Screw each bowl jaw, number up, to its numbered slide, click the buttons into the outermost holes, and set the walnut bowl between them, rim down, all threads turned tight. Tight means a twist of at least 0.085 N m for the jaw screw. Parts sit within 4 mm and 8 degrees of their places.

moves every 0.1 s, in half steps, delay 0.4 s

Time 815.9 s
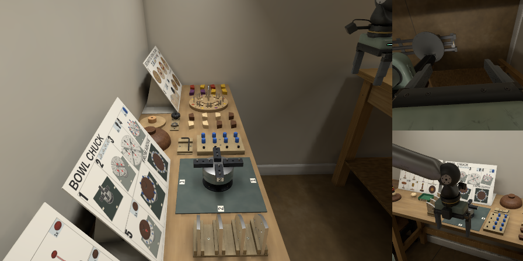C530 R635567444500600500500500600110e660485360

hold
B500496500
B500487500
B500474500
B500462500
B500452500
B500444500
B500439499
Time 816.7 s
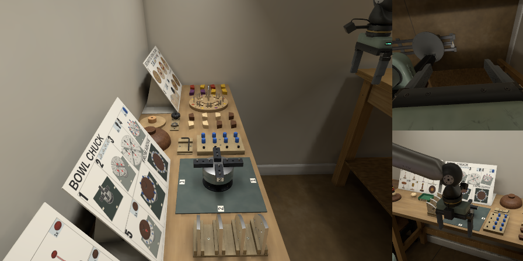C530 R635567447500600500500500600110e660485362

B500438499
B500448500
hold
hold
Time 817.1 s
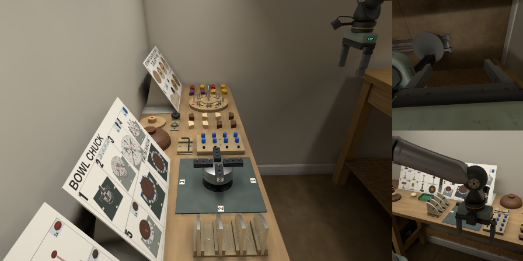C530 R635567470500600500500500600110e660485382

hold
hold
hold
hold
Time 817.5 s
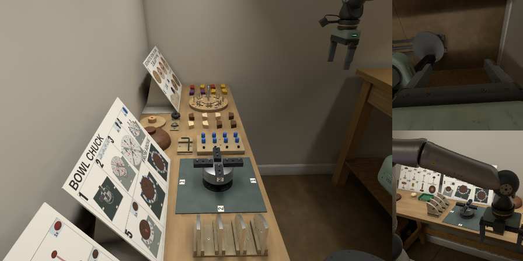C530 R635567487500600500500500600110e660486403

hold
hold
R488502488500506500500
R472504471500518500500
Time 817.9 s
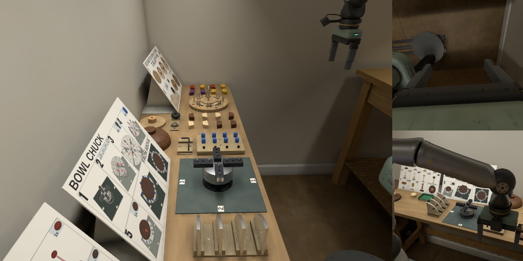C530 R635567486500600500500500600110e660485402

R448504449500538500500
R427506431500558500500
R414508419500568500500
R411508412500570500500
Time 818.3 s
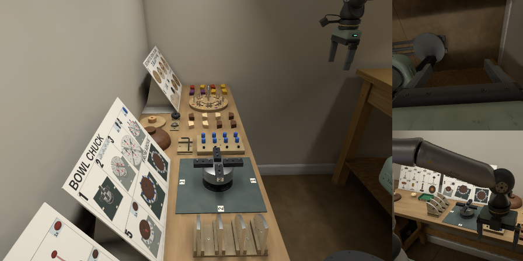C530 R633568484500600500504500600110e660485402

R412512410500568500500
R414516408498568500500
R418516407498568502500
R421518403500566502500
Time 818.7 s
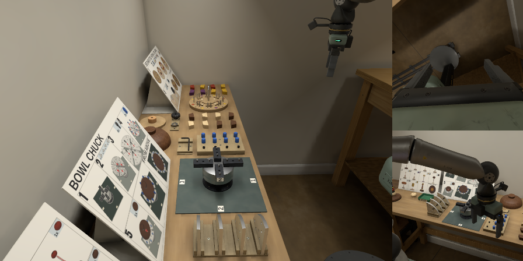C530 R616569468500600500546499589110e662484395

R423522402501556506500
R423524402502546511500
R426526400504534515500
R426528398503526521500
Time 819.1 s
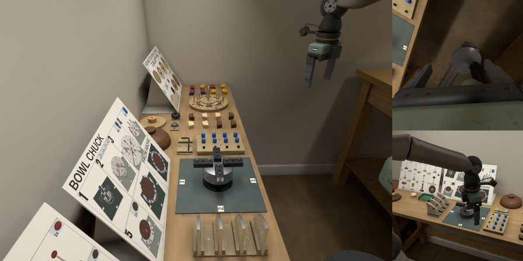C530 R598573447500600500584500554110e662484391

R431530395498522526500
R433532393491522527500
R433536393485526528500
R437538392481530531500
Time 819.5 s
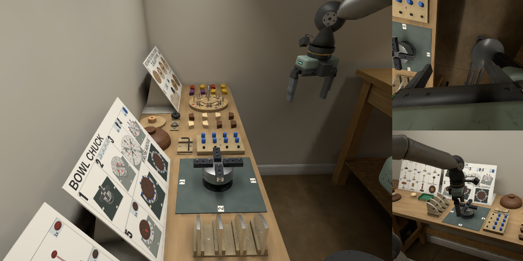C530 R581578425492600504597507525110e661484388

R442538389472534532500
R444538387466542531500
R446540387460552530500
R450542388454562531500
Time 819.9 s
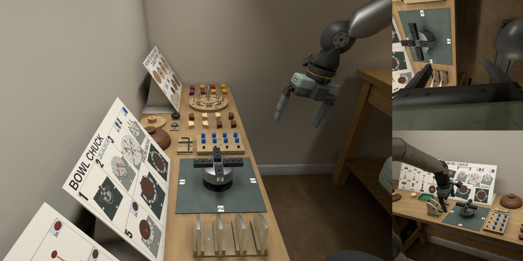C530 R566586401473596500596527505110e660484386

R453542395448572532500
R459540404446576531500
R467536419450580532500
R475532435454580531500e408532470
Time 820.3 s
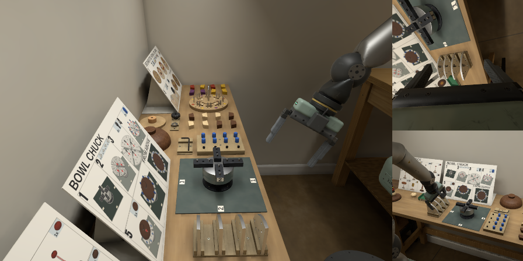C530 R555595375450586489582543462110e654485386

R482526452463572528500
R487522467471562526500
R493518479483544519500
R496512485494524511500
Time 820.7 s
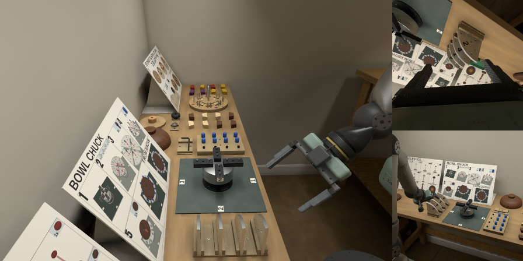C530 R547603355426567496534531411110e637489385

R499506496499510506500
hold
hold
hold
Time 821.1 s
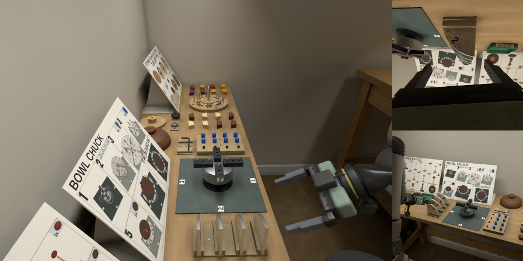C530 R545608348418556516491515402110e621496376

hold
R492516501501498504500
R483534503500494510500
R475554506501488518500
R470564507502482527500
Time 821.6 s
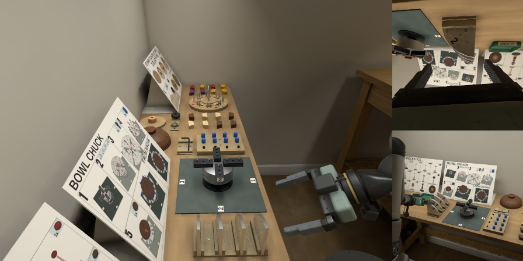C530 R545608348418554518488515402110e618498374

R471564503504482527500
R475554502502486523500
R481540503502490514500
R483528503501494508500
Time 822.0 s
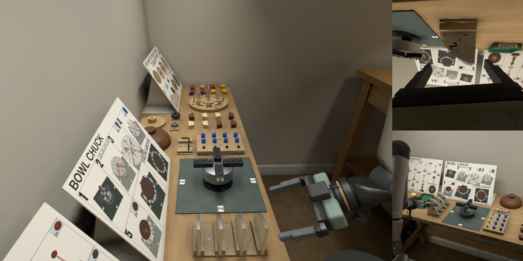C530 R541615349413547514492515401110e609505374

R488514502
R492508501
hold
hold
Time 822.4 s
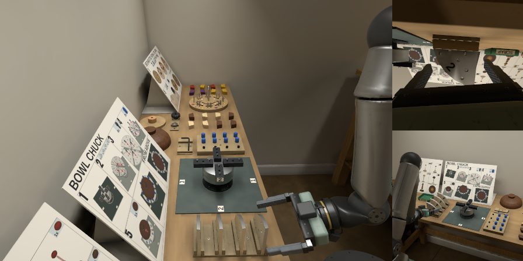C530 R535627349406532505500516401110e593521372

R500500500500500500462
hold
hold
hold
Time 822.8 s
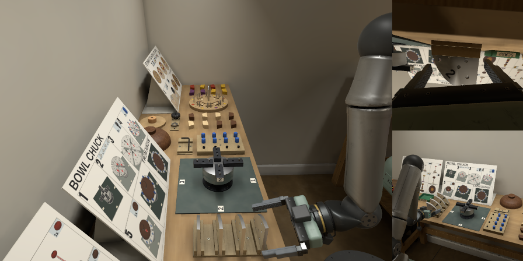C530 R533629350405531504501516401110e590524372

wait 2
R500492500
R500480500
R500464502502500500500
R495452505512496500500
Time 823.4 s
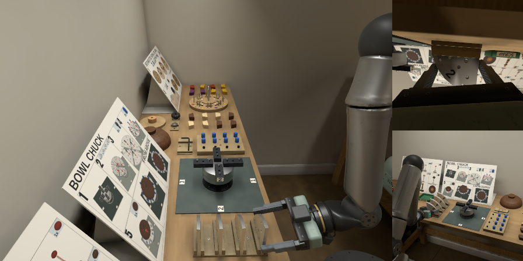C530 R533629350405531504501516401086e590524372

R484446524547484498500
R473448542582474494500
R467454553595466488500
R466460557592464481500
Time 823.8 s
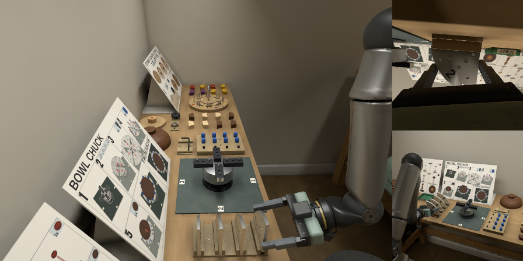C530 R533625350405531504501516401086e593520373

R468470555582460471500e561450508
R471478550574458460500
R476484549569458455500
R478488547563456454500
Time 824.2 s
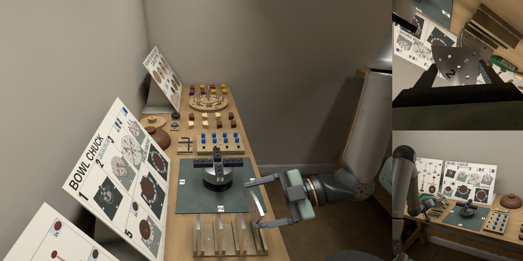C530 R528614358406533504520563425086e604509373

R478492545559450451500
R480494547559446449500
R479500551560442445500
R481506552556440443500
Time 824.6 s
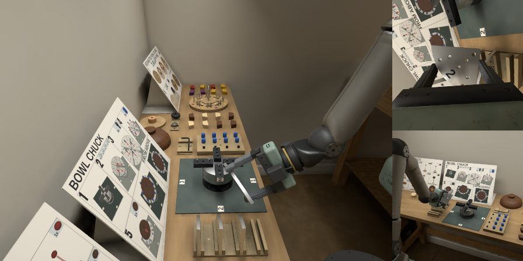C530 R521609369417556501555581483086e617499375

R484516548547444447500
R487524540539450452500
R494526525526464466500
R498522510516480480500
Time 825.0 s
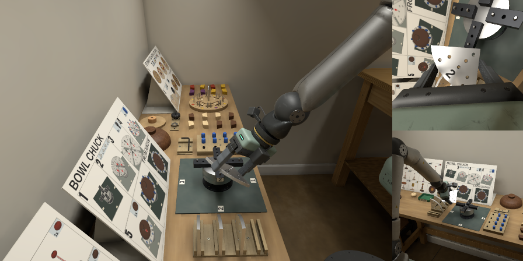C530 R516608380444583505576549544086e616499374

R502512502508490491500
hold
hold
hold
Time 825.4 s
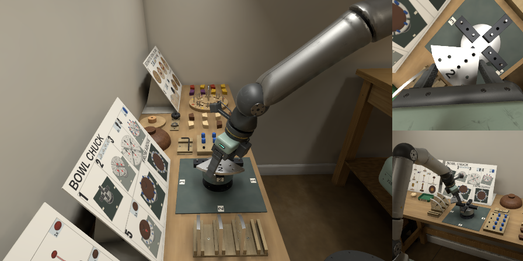C530 R513613389472595516562505579086e605507377

hold
hold
R500506500
R500512500
